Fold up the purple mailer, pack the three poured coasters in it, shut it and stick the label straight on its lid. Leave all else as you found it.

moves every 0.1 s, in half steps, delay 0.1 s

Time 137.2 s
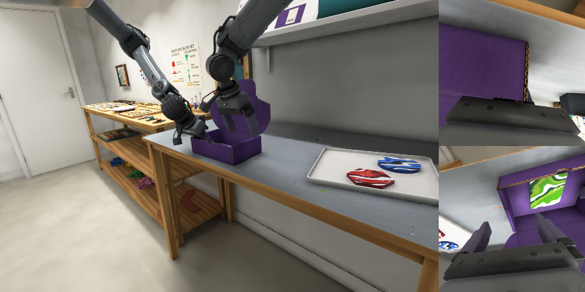C517 R517546422527594521438500578094e540455352 L485565466547577543433500574014e419463498

R574502419500512500500e515464408
R575504419500510500500e510462410
R579504423500510500500e506462416
R582502429500510500500e499464427
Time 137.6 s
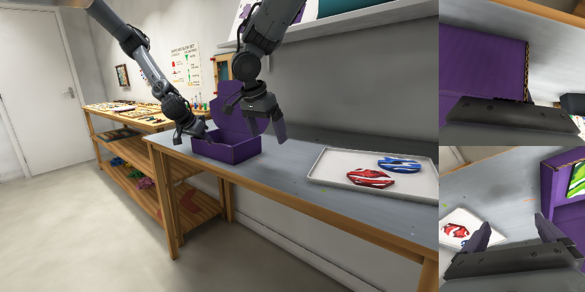C517 R533547404528594519445500583094e544446331 L485565466547577543433500574014e419463498

R588504435500510500500e497466437
R591506441500510500500e497468448
R593504442500510500500
R594504444500512500500
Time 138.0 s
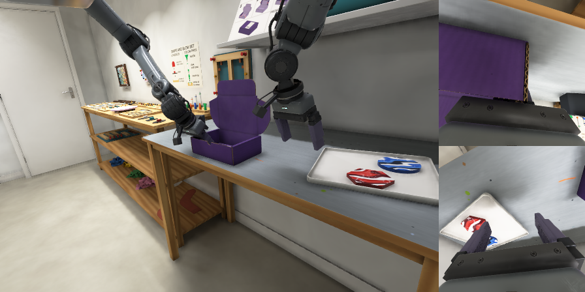C517 R555548389530594516452500588094e543437315 L485565466547577543433500574014e419463498

R594504444500512500500
R592506444499510498500
R592508444499508498500
R586512447500506500500e500492494
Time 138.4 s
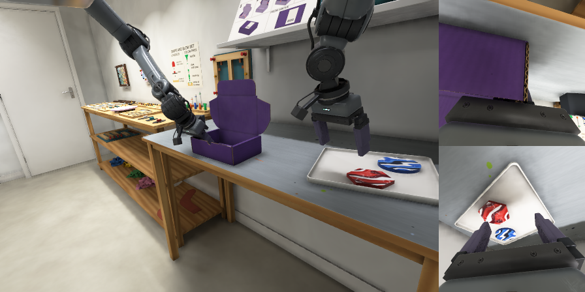C517 R573549378531594514458500591094e542435310 L485565466547577543433500574014e419463498

R562524461e502500506
R533534480
R510530492
R503514497
